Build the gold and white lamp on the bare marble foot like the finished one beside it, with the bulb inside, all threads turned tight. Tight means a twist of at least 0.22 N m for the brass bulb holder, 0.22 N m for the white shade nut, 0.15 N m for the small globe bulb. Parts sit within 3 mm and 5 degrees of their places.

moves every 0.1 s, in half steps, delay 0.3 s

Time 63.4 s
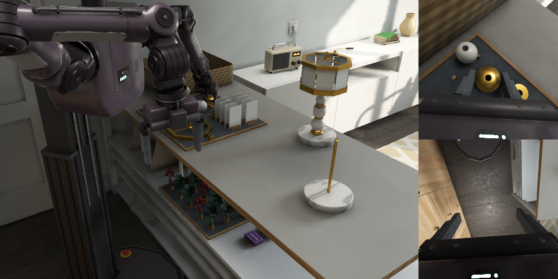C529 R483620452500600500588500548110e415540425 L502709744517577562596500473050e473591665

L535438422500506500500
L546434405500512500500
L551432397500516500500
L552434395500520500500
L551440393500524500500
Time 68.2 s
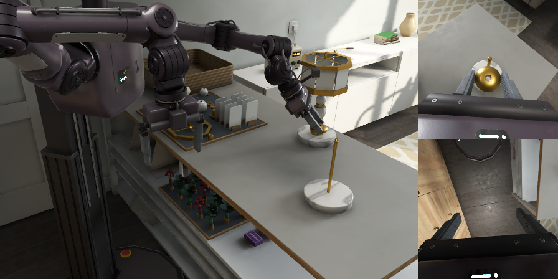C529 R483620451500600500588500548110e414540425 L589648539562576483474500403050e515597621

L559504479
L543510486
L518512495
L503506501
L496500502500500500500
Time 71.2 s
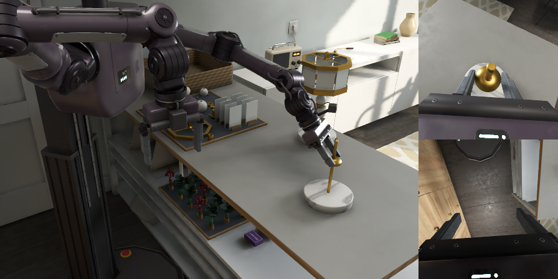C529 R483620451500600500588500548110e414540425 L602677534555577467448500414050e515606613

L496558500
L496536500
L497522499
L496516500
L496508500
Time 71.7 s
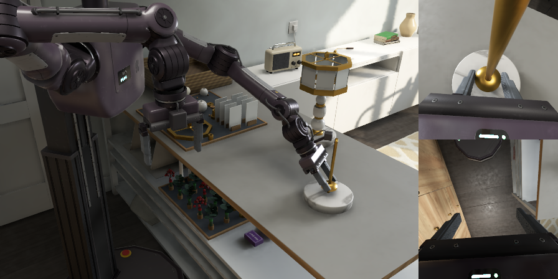C529 R483620451500600500588500548110e414540425 L602699534555577467448500414050e513615605

L497502499
hold
hold
L497498499500500500514
hold
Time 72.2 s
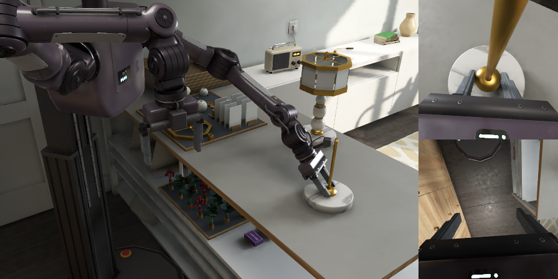C529 R483620451500600500588500548110e414540425 L602704534555576467448500414050e512617603

hold
hold
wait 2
L497496504
L491486509
L481470515
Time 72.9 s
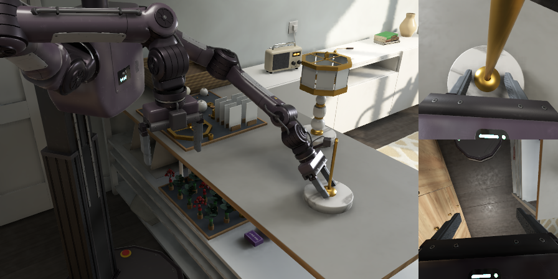C529 R483620451500600500588500548110e414540425 L602704534555577467448500414064e512617603

L466450525
L454438536
L449442557500496500500
L449452578500490500500
L446460597499484498500
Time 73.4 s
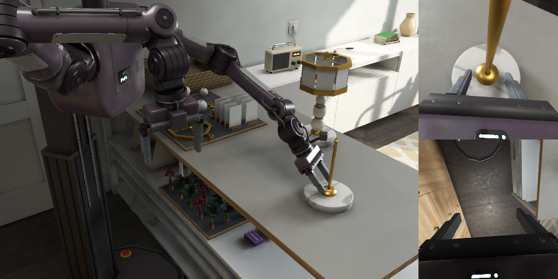C529 R483620451500600500588500548110e414540425 L598698536555577467448500414064e512614612

L443462610498480496500
L440464616498476496500e445458591
L440466616499474494500
L438470617498472492500
L436474617496470493500
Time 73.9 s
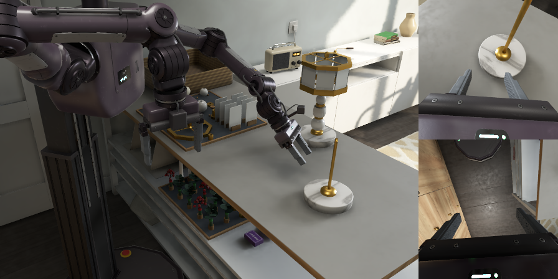C529 R483620451500600500588500548110e414540425 L583684559560575473458501409064e502606639

L433478616497468495500
L430482615497468495503
L430486615496466493500
L429490613497466495500
L426494612496466497500
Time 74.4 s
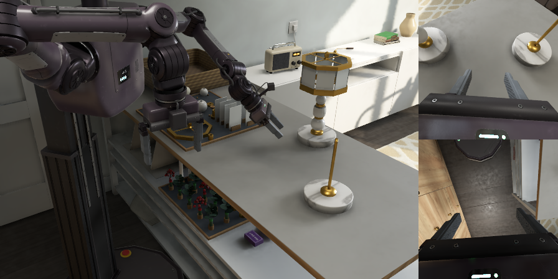C529 R483620452500600500588500548110e414540425 L566676591570571489485500401064e482592660

L425496613495464498500
L426500615496464500500e445448507
L427500614496464502500
L427500614496466502500
L424504616497466504503
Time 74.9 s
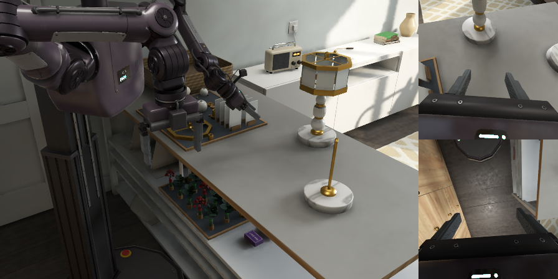C529 R483620452500600500588500548110e415540425 L546674623572568510518496402067e464574668

L427504617498466505500
L427502617499466507500
L427504617498468508500e465466489
L428508616498470508500e470476491
L430512615499472507500e478484494
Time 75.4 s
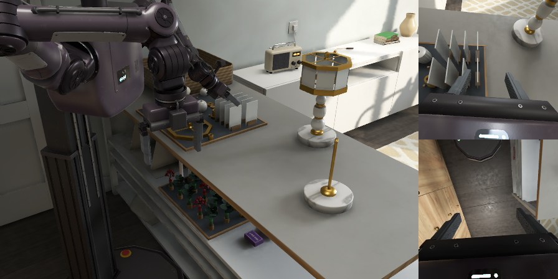C529 R483620452500600500588500548110e415540425 L525674655563571531549494413067e451560667

L429516613502474508500e489492497
L433524611501476506500e501504502
L434536606500478504500e513518507
L446550586500482504500e523534513
L462558564502488504500
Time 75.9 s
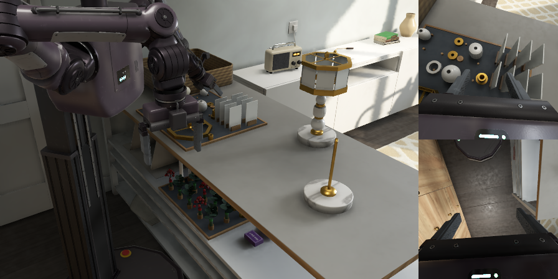C529 R483620452500600500588500548110e415540425 L506677688547575546572497431070e444553665

L478552535501494502500
L491538512
L496518500
hold
hold
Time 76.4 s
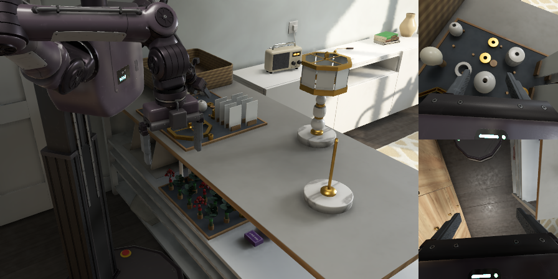C529 R483620452500600500588500548110e415540425 L494691709538577552581500442070e451562668

hold
hold
hold
hold
hold
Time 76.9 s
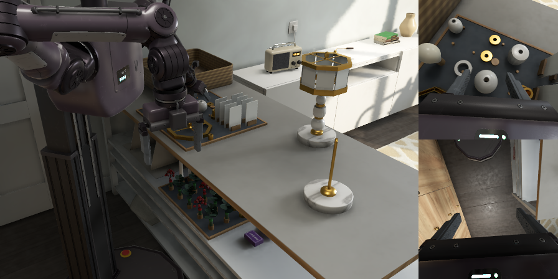C529 R483620452500600500588500548110e415540425 L493693709537577552581500442070e452564668

hold
L496512497
L496528497
L497542499
L498548501
L496538500
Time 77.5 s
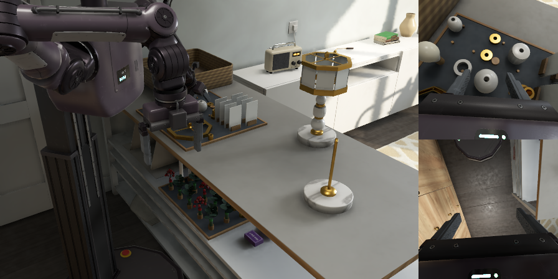C529 R483620452500600500588500548110e415540425 L493696709537577552581500442070e453565668

L496522500
L496508497
L496500497500500500460
L497498499500500500460
L498498501500500500460
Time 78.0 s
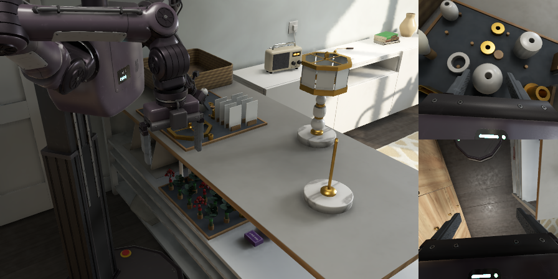C529 R483620452500600500588500548110e415540425 L493705709537577552581500442070e461575669

L499498498
L499498498500500500460
L499498498500500500490
L499494498500500500490
L499482498500500500490
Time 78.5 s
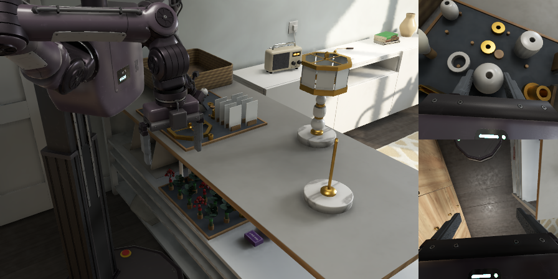C529 R483620452500600500588500548110e415540425 L493706709537577552581500442056e461575668

L501462497
L512432484501500497500
L525408466
L546404446502506499500
L561410428502514499500
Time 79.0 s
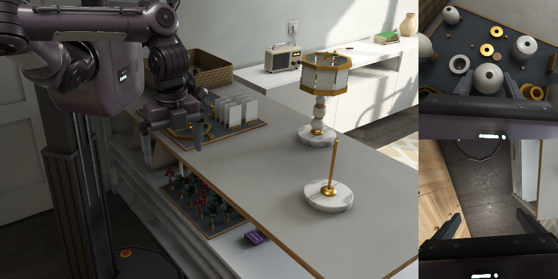C529 R483620452500600500588500548110e415540425 L494700709537577552581500442056e458571669

L572422418501520497500
L574430415503522496500e474476489
L578440408503524496500e479488495
L578446404503526496500
L577456399503528496500
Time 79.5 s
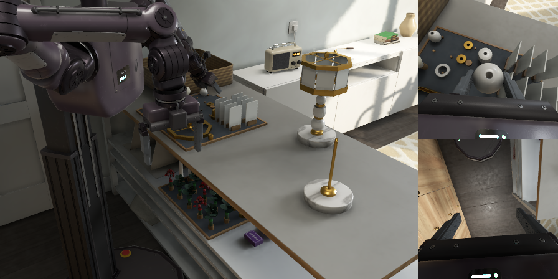C529 R483620452500600500588500548110e415540425 L509676691544576548574500433056e445554665

L577466395503532496500
L577476390503532496500
L575484387504532498500
L574488385504534498500
L571490382502536499500
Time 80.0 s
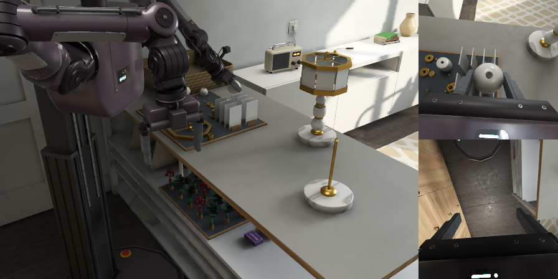C529 R483620452500600500588500548110e415540425 L532664663558573537553500415056e445555665

L565488381502536499500
L563486382503536501500
L563486382501536502500
L563484380501536502500
L560480379501536502500
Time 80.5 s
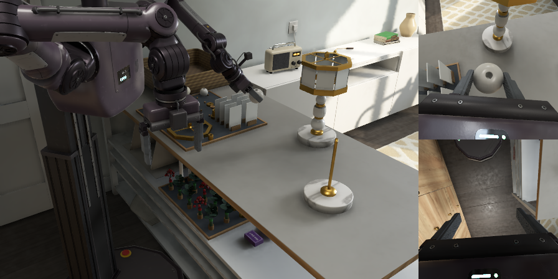C529 R483620452500600500588500548110e415540425 L552661631567572518522503403056e459568668

L558478380499536503500
L558478380499534503500e578558460
L558476380499534503500
L556472381499532503500
L555474382497530504500
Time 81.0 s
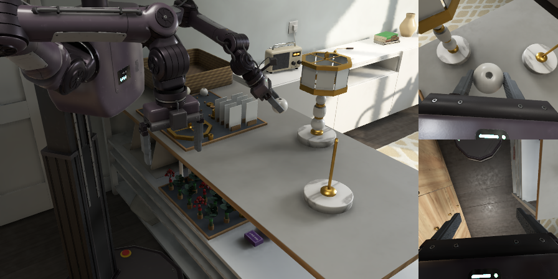C529 R483620452500600500588500548110e414540425 L570657597567574494488504401056e477586663

L556476384497530504500
L555476386499528503500
L548476395498522501500
L544478404498518501500
L538484418498516501500
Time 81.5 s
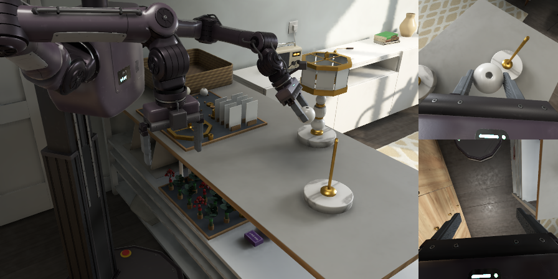C529 R483620452500600500588500548110e414540425 L587651564559576474458501409056e499598646

L533486430499512498500
L526490443499508498500
L521494455500506500500
L517498468500506500500
L509502479
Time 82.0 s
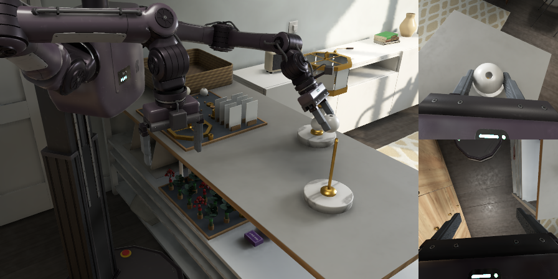C529 R483620451500600500588500548110e414540425 L599647540554577465445500417056e513600625

L502502492
L500498500499500498500
hold
hold
L496498502
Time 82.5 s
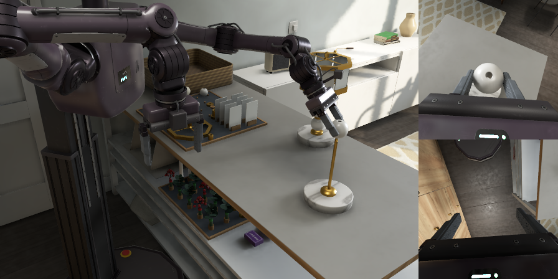C529 R483620451500600500588500548110e414540425 L602648533552577463442500419056e517599616

hold
L496500502
L497502504
L497504504500494500500
L497506504500486500500
L496506502500480500500
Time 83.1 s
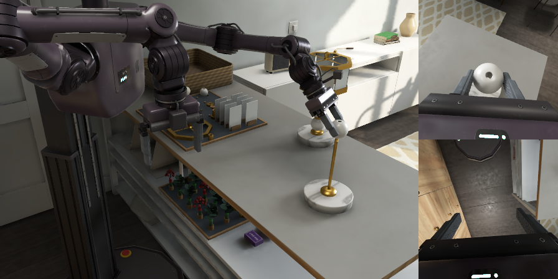C529 R483620451500600500588500548110e414540425 L602648533552577463442500419056e516599616

L496506502500474500500
L498506501500472500500
L498506501500476500500
L496508502498484501500
hold
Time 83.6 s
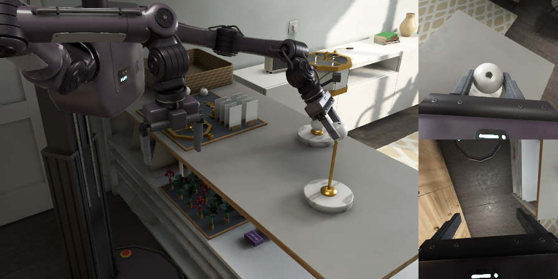C529 R483620451500600500588500548110e414540425 L602650534558577473457500410056e517601615

hold
L498496501500500500500
hold
hold
hold
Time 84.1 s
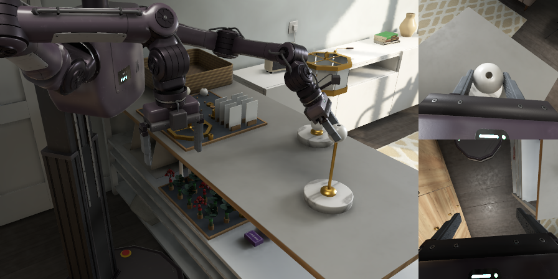C529 R483620451500600500588500548110e414540425 L602652534560577478466500406056e517602612

hold
L496496502
hold
L496496502
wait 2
L498510501
L498526501
L496552502
L495584503
